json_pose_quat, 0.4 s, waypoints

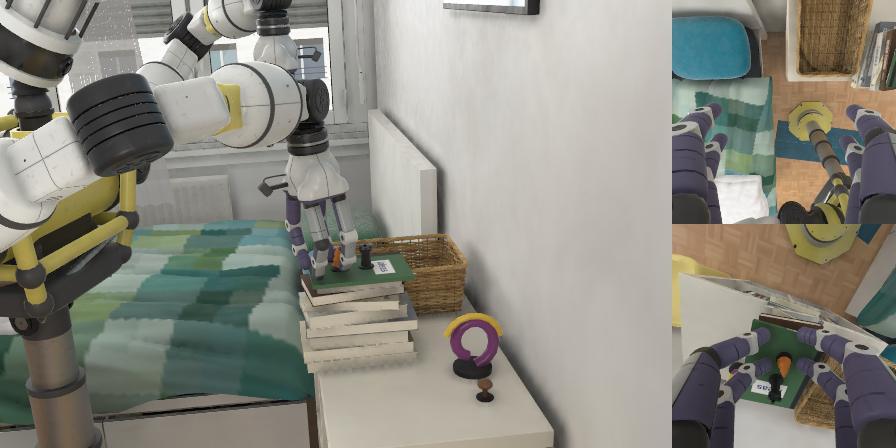R 620 124 227, 6 4 -100, -64 77 -1, 43, tips 29 -35 235, 29 34 234, -29 35 234, -29 -35 234. L 402 517 430, 0 0 -100, 33 -94 0, 202, tips 29 117 235, 29 -117 234, -29 -117 234, -29 117 234. Camera 1059 -1249 763, -27 91 -30, 96 27 -6
{"right": {"position": [0.620, 0.124, 0.227], "rotation": [0.034, -0.343, 0.939, 0.010], "gripper": 0.043, "thumb": [0.029, -0.035, 0.235], "index": [0.029, 0.034, 0.234], "middle": [-0.029, 0.035, 0.234], "ring": [-0.029, -0.035, 0.234]}, "left": {"position": [0.402, 0.517, 0.430], "rotation": [0.000, 0.986, 0.167, 0.000], "gripper": 0.202, "thumb": [0.029, 0.117, 0.235], "index": [0.029, -0.117, 0.234], "middle": [-0.029, -0.117, 0.234], "ring": [-0.029, 0.117, 0.234]}}

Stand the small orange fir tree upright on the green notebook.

{"right": {"position": [0.613, 0.112, 0.267], "gripper": 0.068, "thumb": [0.029, -0.053, 0.235], "index": [0.029, 0.052, 0.234], "middle": [-0.029, 0.053, 0.234], "ring": [-0.029, -0.053, 0.234]}, "left": {"position": [0.402, 0.516, 0.430]}}
